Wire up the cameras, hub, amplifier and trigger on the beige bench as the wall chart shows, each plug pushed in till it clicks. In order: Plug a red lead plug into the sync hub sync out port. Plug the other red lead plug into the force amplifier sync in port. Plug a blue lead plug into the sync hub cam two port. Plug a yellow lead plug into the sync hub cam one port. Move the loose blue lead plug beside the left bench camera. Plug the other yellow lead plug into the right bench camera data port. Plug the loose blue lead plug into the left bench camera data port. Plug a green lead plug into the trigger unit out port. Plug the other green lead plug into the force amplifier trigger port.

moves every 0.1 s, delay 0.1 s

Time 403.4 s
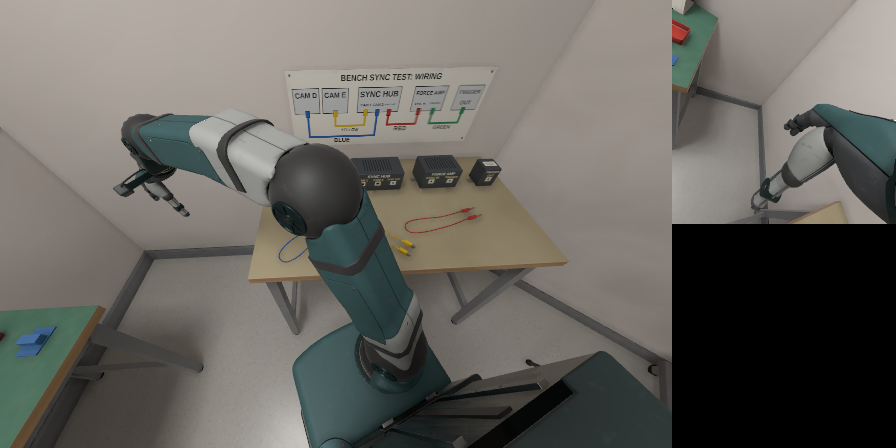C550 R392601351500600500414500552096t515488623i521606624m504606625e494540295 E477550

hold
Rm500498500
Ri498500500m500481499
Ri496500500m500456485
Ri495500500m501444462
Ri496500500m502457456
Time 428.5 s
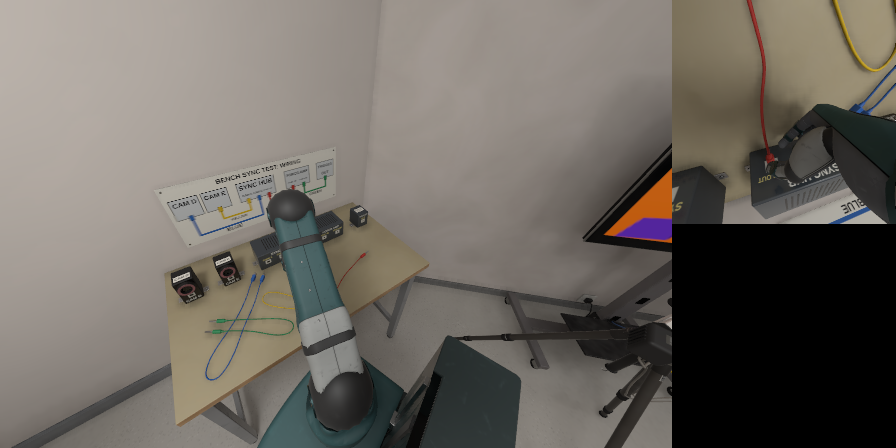C540 R453690422509532594446581478015t515526625i515568626m507543574e475570345 E447539

R548490507497530519500
R556490512497534522500
R560491514497536523500
R561493514498536523500
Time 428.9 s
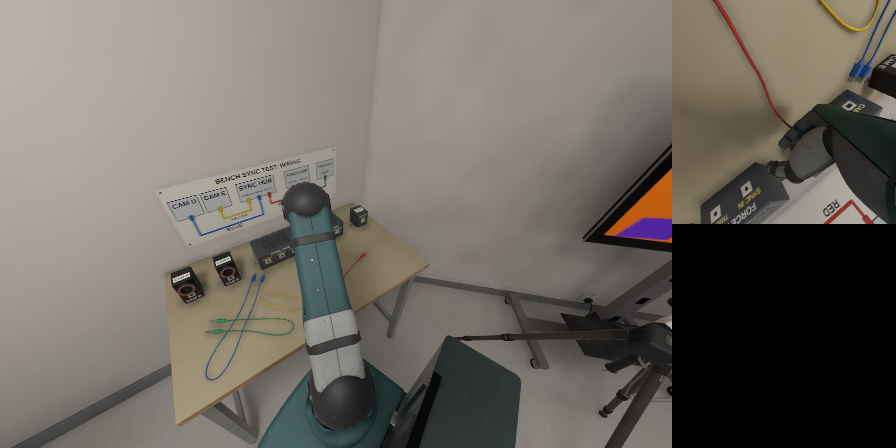C540 R474686425537543583421562503015t515526625i515568626m507543574e484565344 E447539

R561496514499537524500
R562499514500537525500
R563502513501536525500
R563505513503536524500
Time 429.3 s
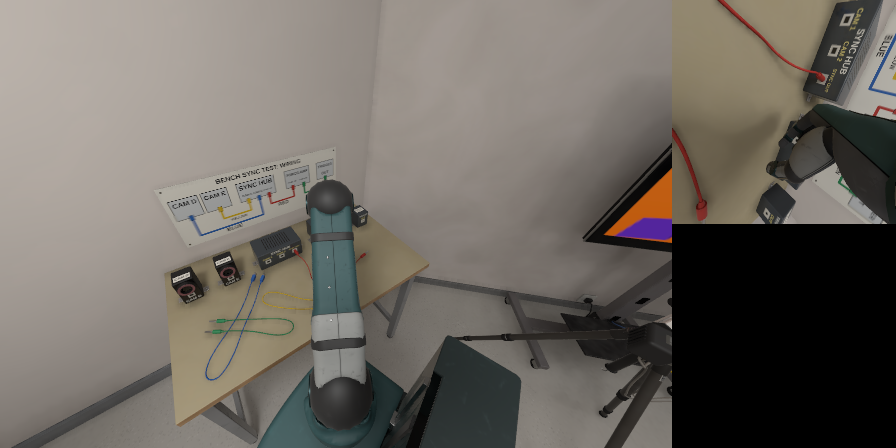C540 R496686429554559560416536541015t515526625i515568626m507543574e496565346 E447539

R560506512504533523500
R553506511504529520500
R542505508503523516500
R531504506503516511500
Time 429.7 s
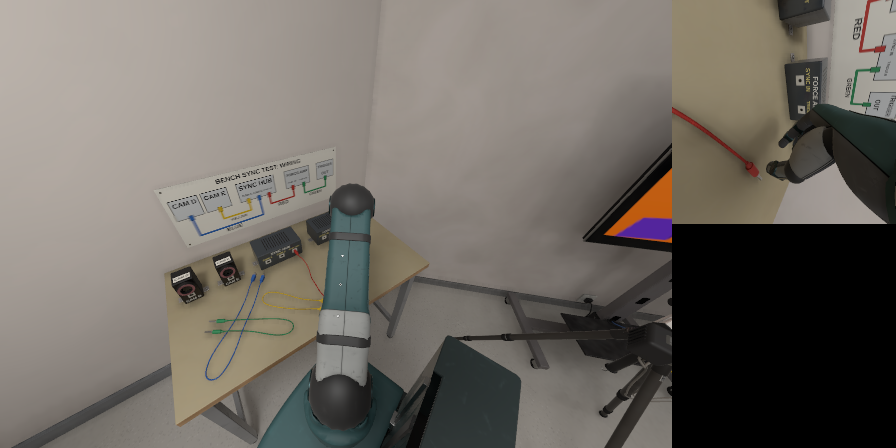C540 R522689434554577534441506580015t515526625i515568626m507543574e508569349 E447539

R519502503502509506500
R509500501501504503500
hold
hold
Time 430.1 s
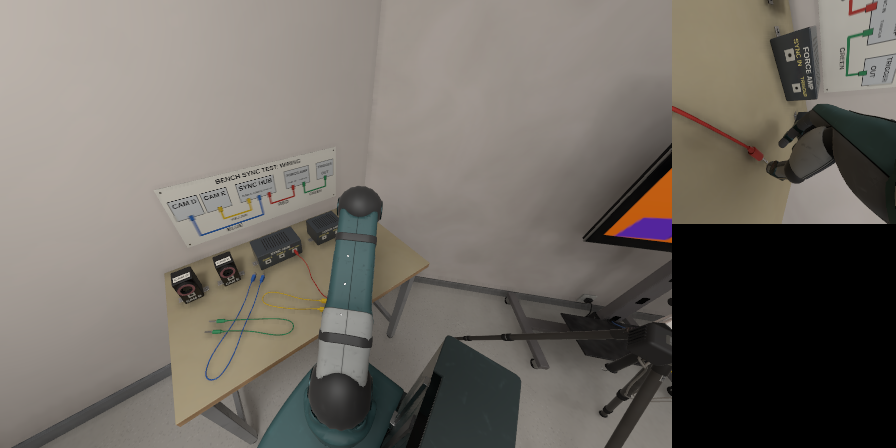C540 R528690435551581529451500587015t515526625i515568626m507543574e512571350 E447539

hold
R500500500
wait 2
R500504499503498497500
R501509498506495493500
R501513498509494490500
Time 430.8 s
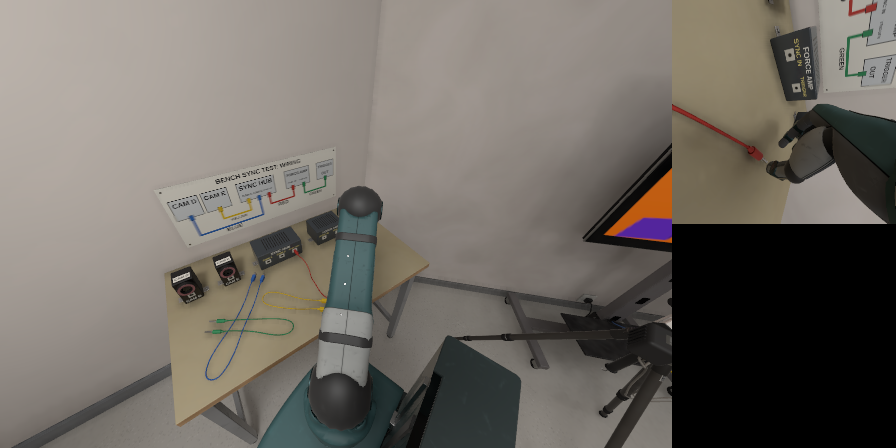C540 R529690435552580531450500586015t515526625i515568626m507543574e512571350 E447539

R501515498509494490500
R501516498507495491500
R500515499505496494500
R500514499503498497500
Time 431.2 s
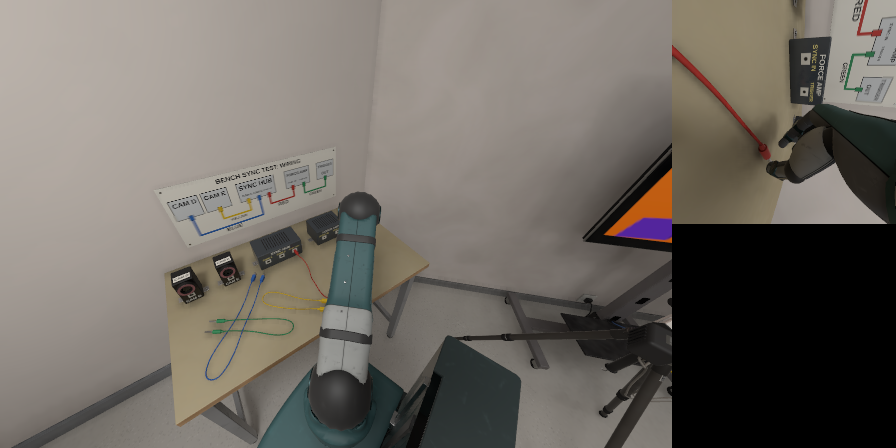C540 R529696435558568544442497582015t515526625i515568626m507543574e513577354 E447539

R500512499
R500507500
hold
hold
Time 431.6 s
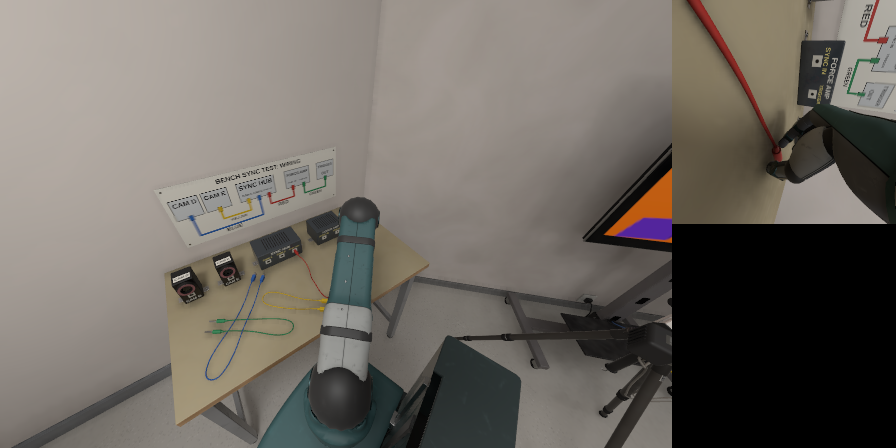C540 R529701435560566546441497581015t514526625i515568626m507543574e513582356 E447539

Rt501507500i500493500
hold
Ri500493500
Rt501506500i501493500
Rt501505500i501493500
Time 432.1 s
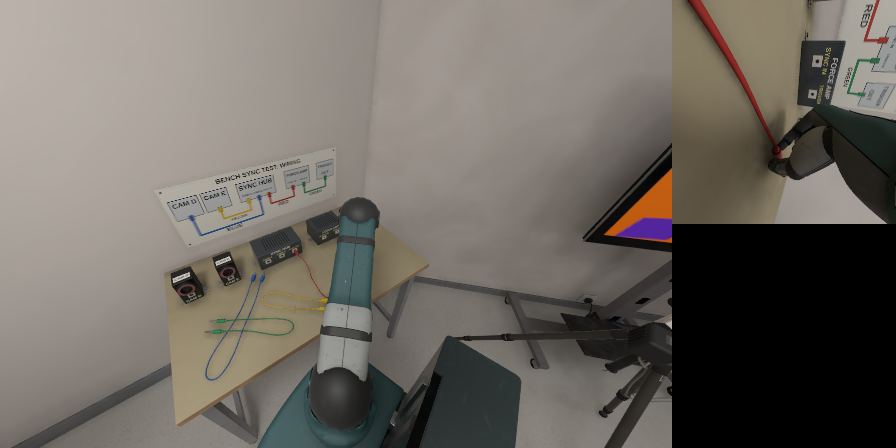C540 R529701435560566546441497581006t514531625i515562626m507543574e513582357 E447539

Rt501505500i501493500
Rt501504498i501495498
Rt501508497i501491496m500500498
Rt501509497m500500497
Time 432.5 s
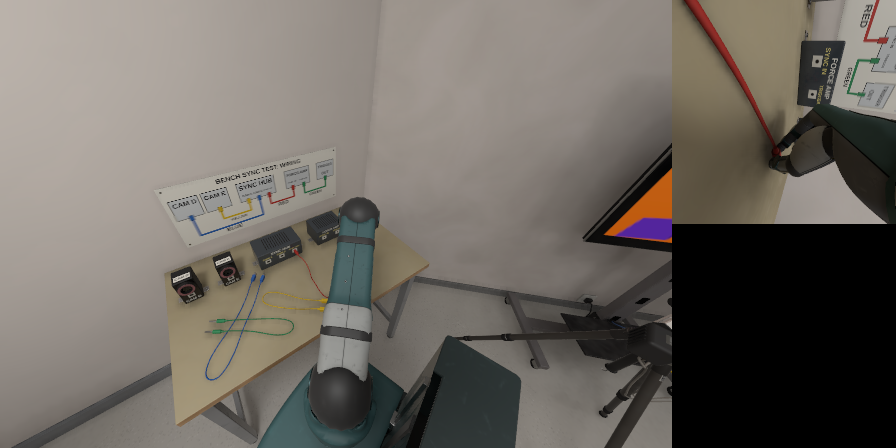C540 R529700435560566546441497581003t514533625i516559627m507543574e513582357 E447539

Rt501506498i501495498m500500497
Rm500500497
Rm500500497
Rm500500497
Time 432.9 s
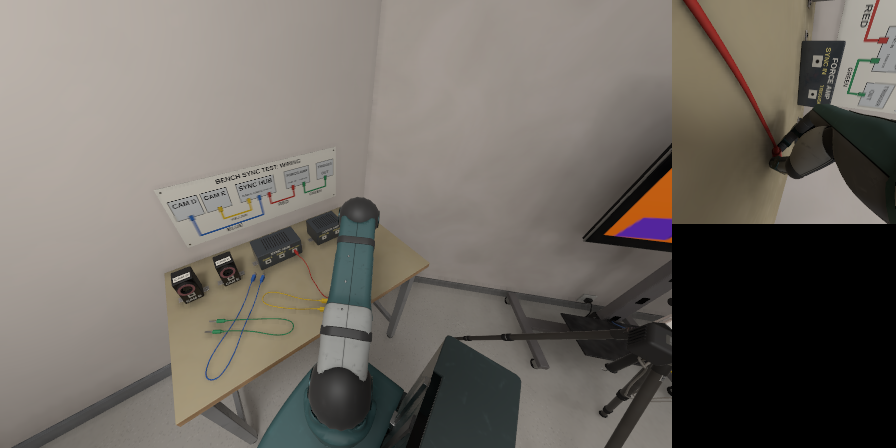C540 R529701435559566546441497581002t514534624i516558626m507543571e513582356 E447539

R500499500t501507498i501493498m500500497
R500491500t501508498i501492497m500500497
R499482500500499498500m500500497
R492479499498493492500m500500497
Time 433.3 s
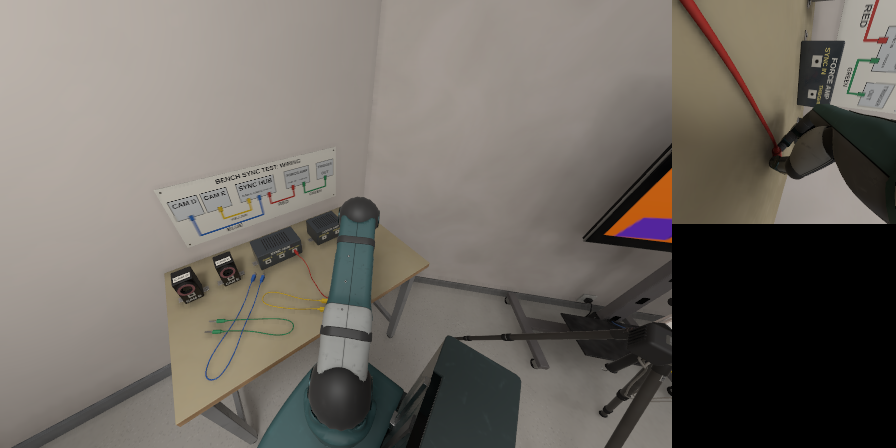C540 R529699435559566546441497581002t515534624i516558626m507544567e513581356 E447539

R484481499496487484500i501492498
R477486498494482478500
R475490498494478475500m500501498
R473493498494477473500t501508498i501490497
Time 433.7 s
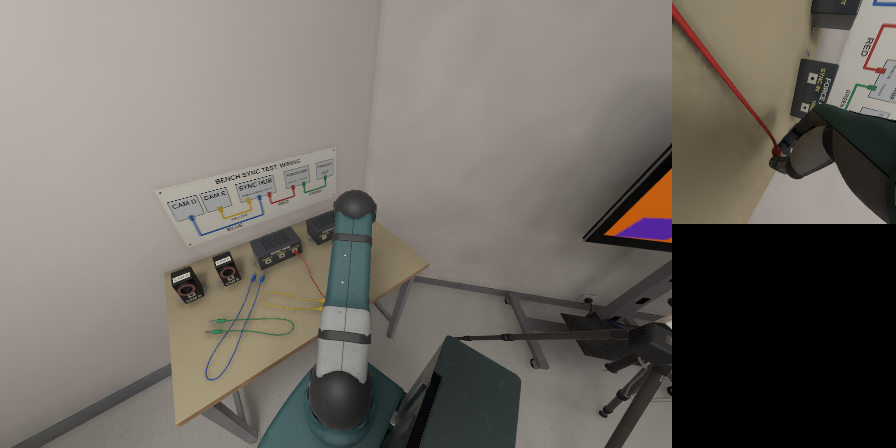C540 R525692435563558552431509572002t515534624i516558626m507544565e509574353 E447539

R473495497494476473500t501510497i502489496
R473497497495476473500t501512496i502487495
R473500497496476473500t502514496i503486495
R474503498496476474500t502516495i503485495
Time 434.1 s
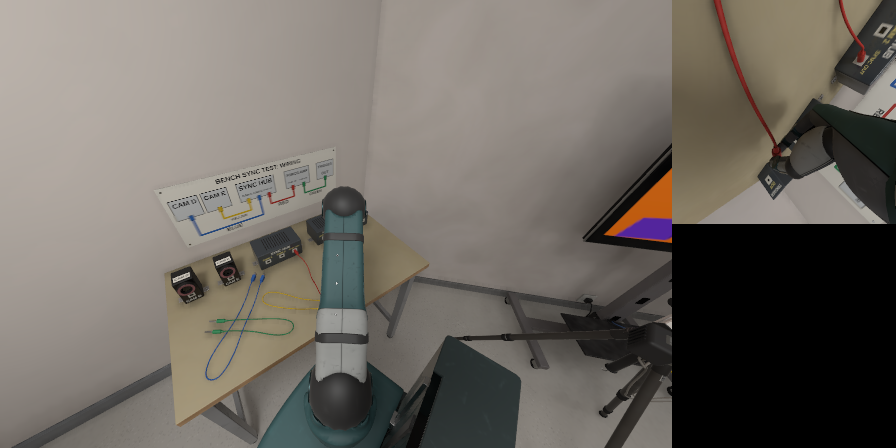C540 R512688434560536572422547541002t515534624i516558625m507545563e503572351 E447539

R475505498497476474500t502517494i503483493
R475507498497476474500
R476509498498476475500
R477509498498477477500
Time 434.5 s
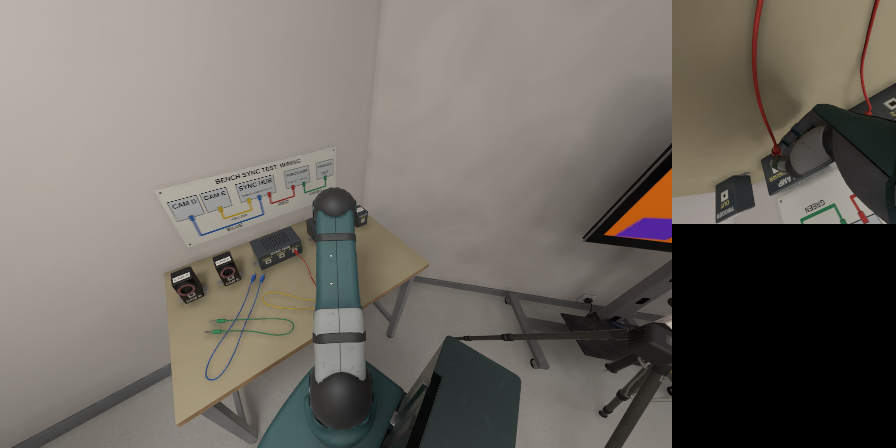C540 R501690433542519589436576513001t515535624i516558626m507545563e498573352 E447539

R480508498499480479500
R485506499499484484500
R490504500499490490500
R495502500500495495500t501511497i502488496
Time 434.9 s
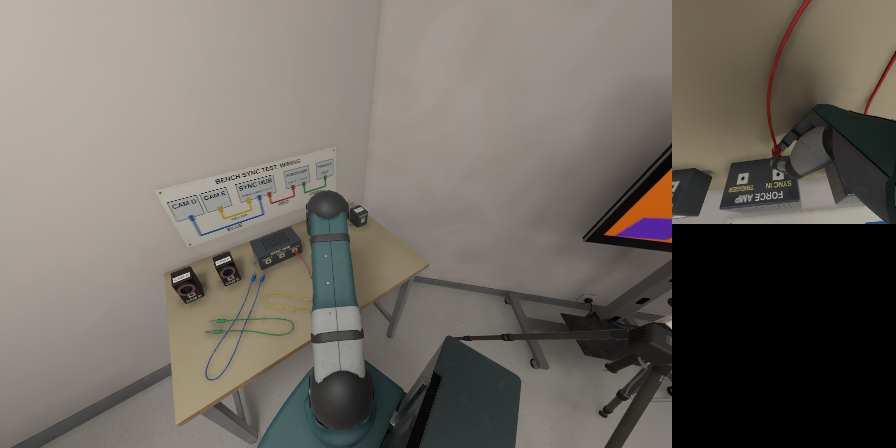C540 R493692433521512597458591498001t515535624i516558625m507545563e494576353 E447539

R498501500500498498500t500507498i501492498
hold
hold
hold
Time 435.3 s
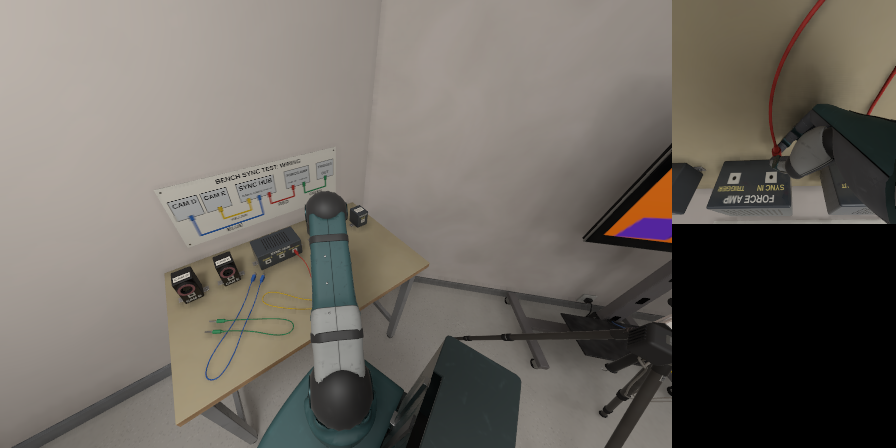C540 R491693433515511598465594495002t515534624i516558626m507545563e493576354 E447539

R500500507499500499500
R500500514498499499500
R500500519497499498500
R500500520496499498500
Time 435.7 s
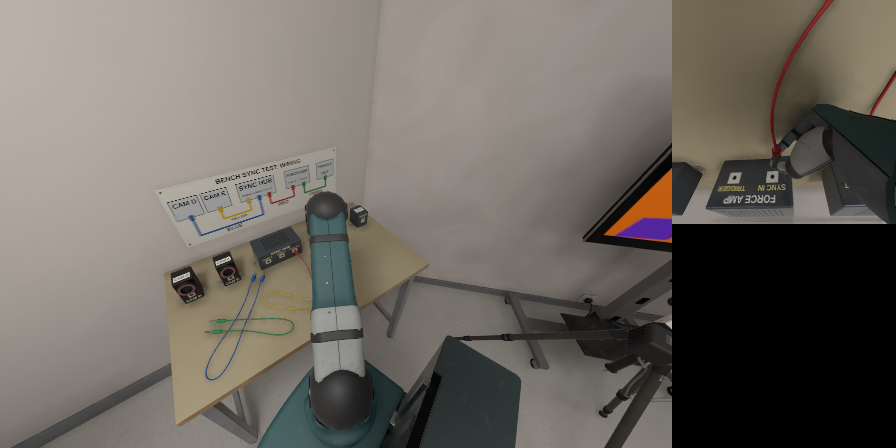C540 R491693436515512598466594493002t515534624i516558626m507545563e493577354 E447539

R500500518497499498500
R499500515498499498500
R497500512499499499500
R496499509499499500500
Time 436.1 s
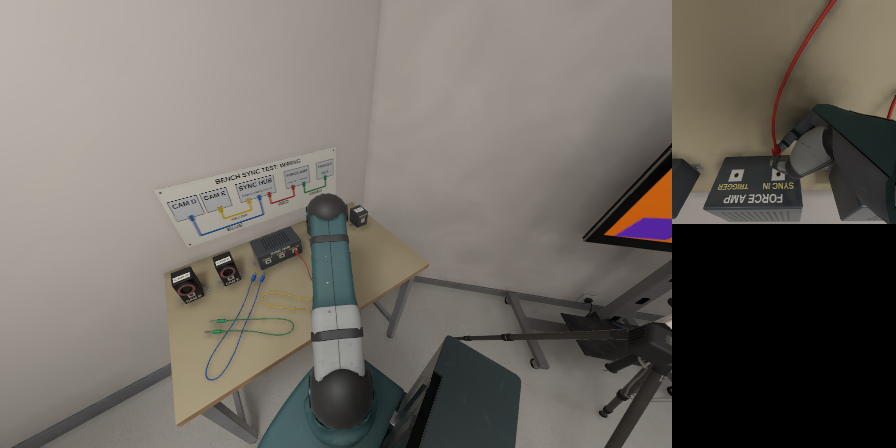C540 R491694443513516598469594489002t515534624i516558626m507545563e494579355 E447539

R497499505
hold
R499500500
hold
hold
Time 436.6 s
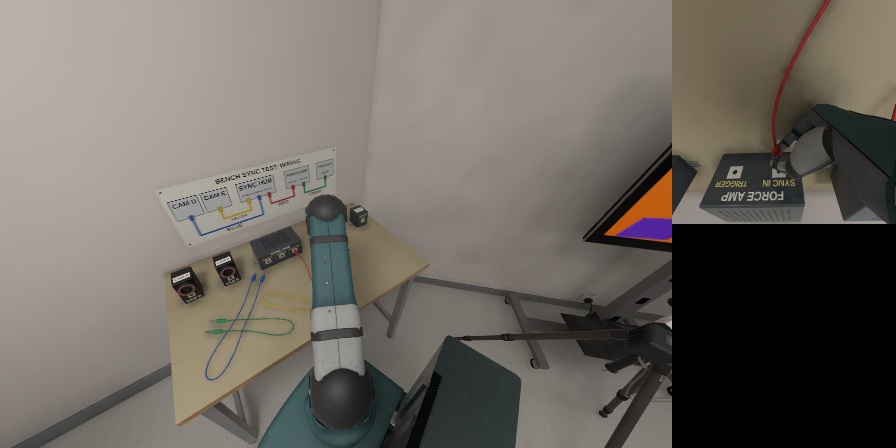C540 R489694446513517598469594488002t515534624i516558626m507545563e493580356 E447539

hold
R500501501
R499502503
R498501503
R497500503500499500500
R498500503
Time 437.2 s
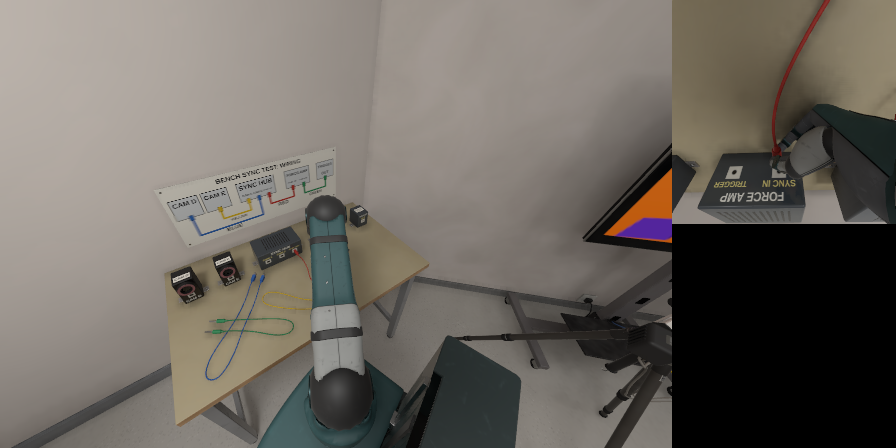C540 R489694447513517598469594488002t515534624i516558626m507545563e493580356 E447539

R498500503
R499500502
R499500501
hold
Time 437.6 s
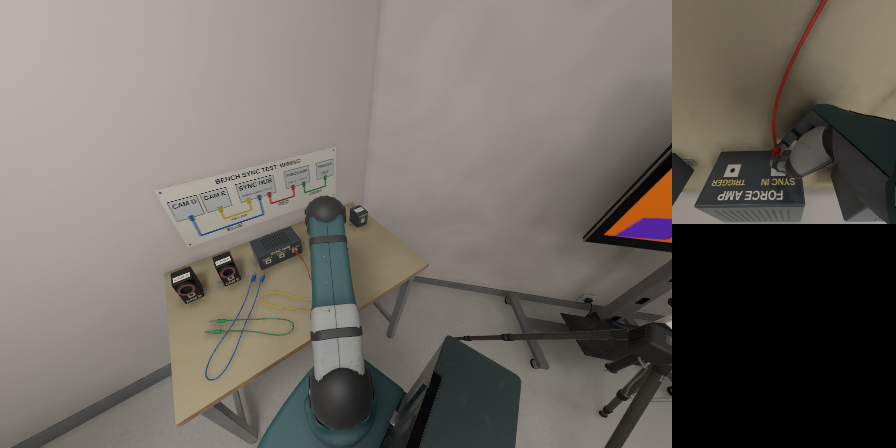C540 R488694448512517598469594488002t515534624i516558626m507545563e493581356 E447539

hold
R500499501t500508498i502489496
R500498502t500510497i502487495
R499498503t500511497
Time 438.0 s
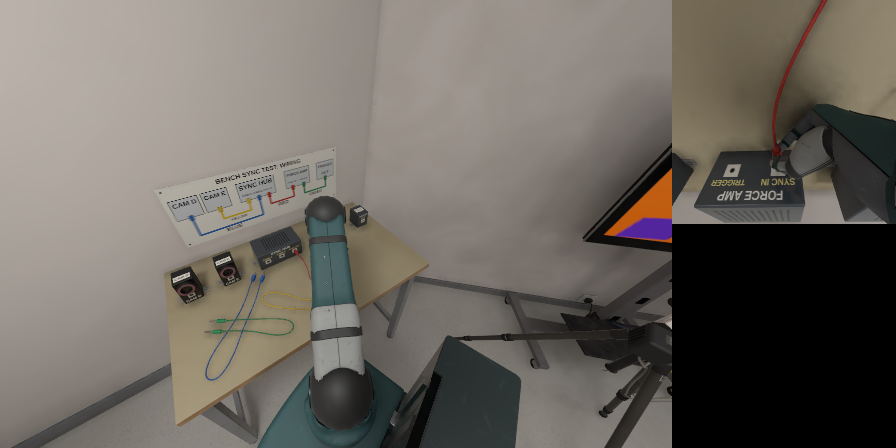C540 R488694448512517598469594488002t515534624i516558626m507545563e493581356 E447539

R498499504
R497499504
R497500504
R497499505500499500500
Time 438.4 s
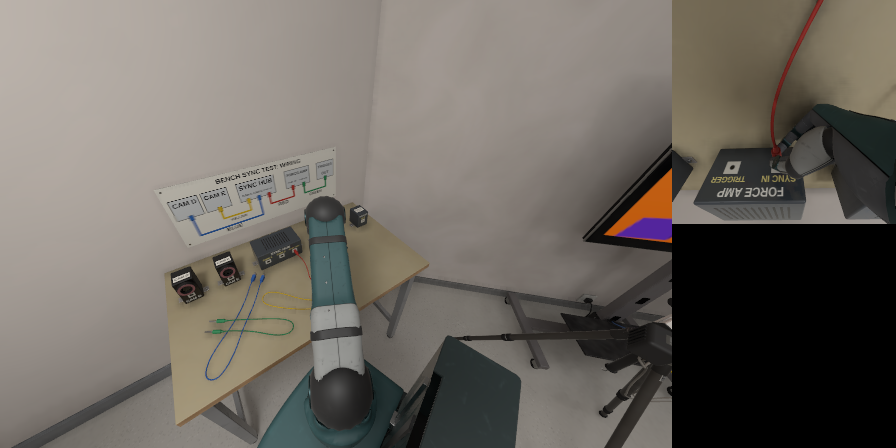C540 R487693450512517598469594488002t515534624i516557625m507545563e492581356 E447539

R497499505t501515495i503486495
Rt501518494i503484494
R498499503t501520492i503481492
Rt501522492i503479491
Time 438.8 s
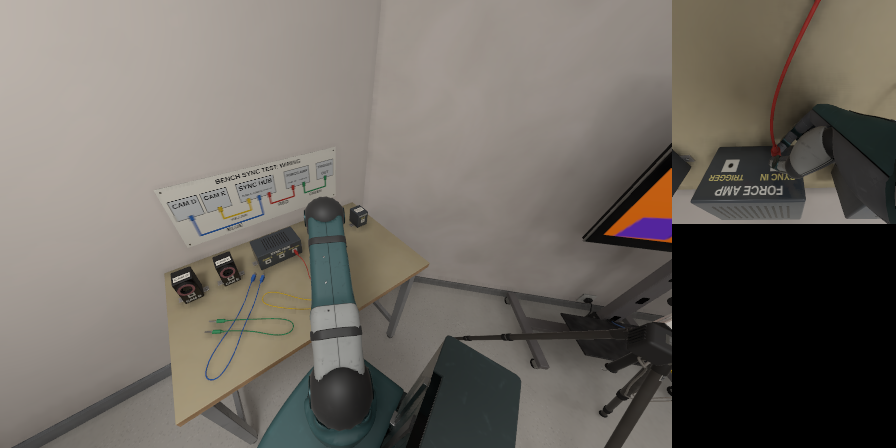C540 R486693451511517598469594487002t515534624i517557625m507545563e492582357 E447539

Rt502524490i505476489
R500500502t502519493i504481492
R500500501t500507498i501493498
R501500500t500499500i499501500
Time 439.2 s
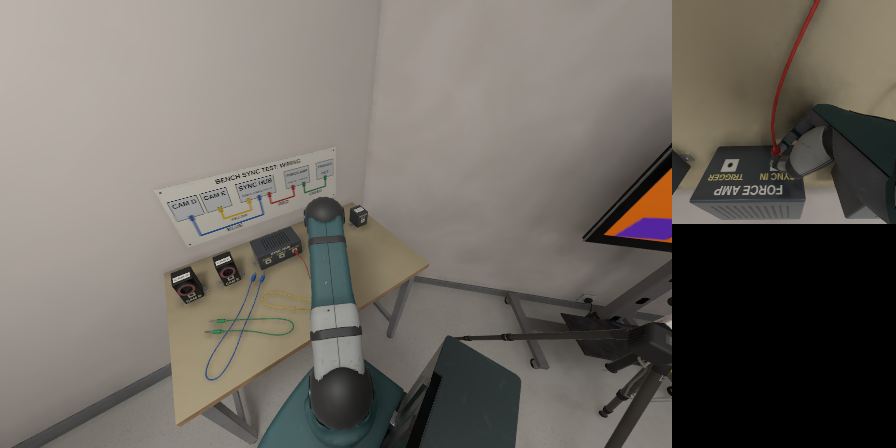C540 R486693451511517598469594487001t515535624i517557625m507545563e492582357 E447539

R503500498t500496500i497503500
R505500498500501500500t500496500i499504499
Ri499502499
Rt500499500
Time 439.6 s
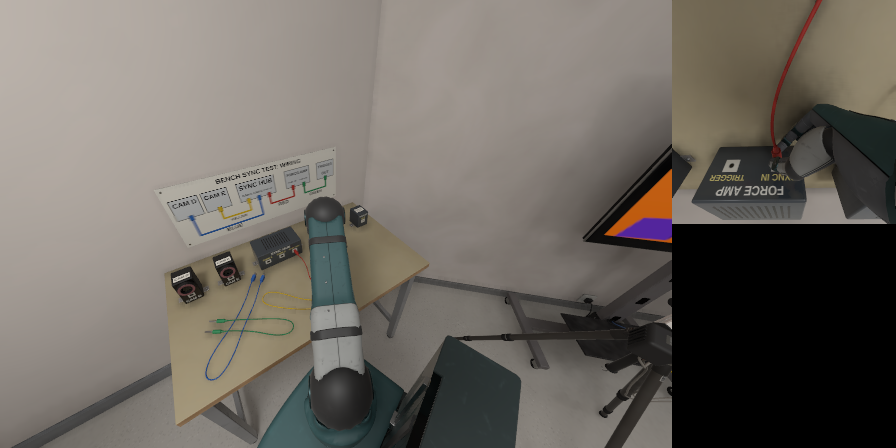C540 R487693450512517598469594488006t515532624i516560626m507545563e492582356 E447539

Rt500505500i500497500m499499511
hold
hold
Rt501500500i500499500
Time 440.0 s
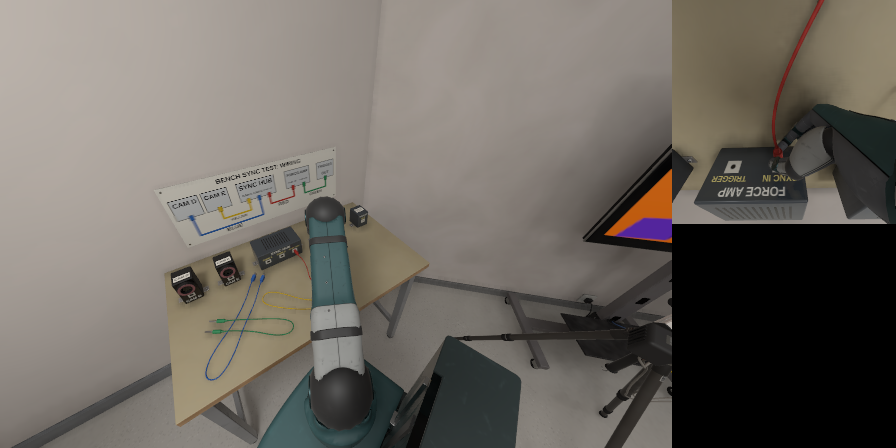C540 R487693450512517598469594488003t515533624i516560625m506543571e492582356 E447539

Rt501506498i501493498m501500500
Rt501513495i502487495m500500497
Rt502518494i503482493
Rm500500497
Rm500500497
Rm500500497
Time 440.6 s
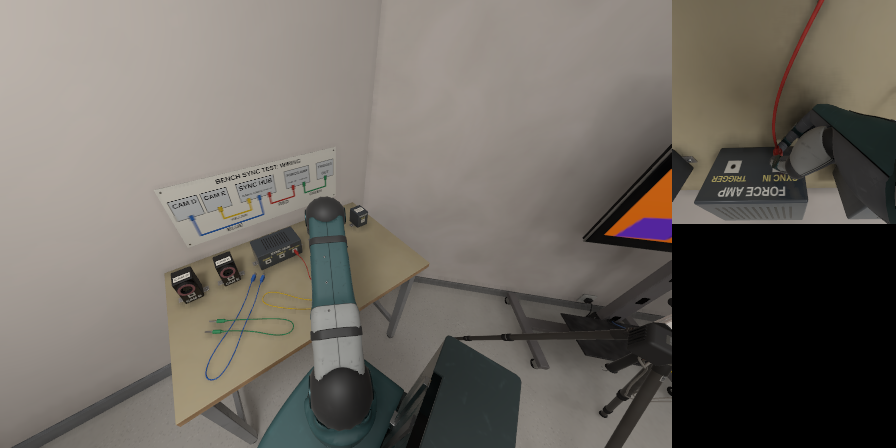C540 R487693450512517598469594488001t515535624i516558625m506544570e492582356 E447539

Rm500500497
Rt502520492i503480492m500500497
R498499503t504530486i506471485m500500497
R496498506500499500500t504531485i506470484m500500497
R496497508t504532485i506469484m500500497
R496497508t504531485
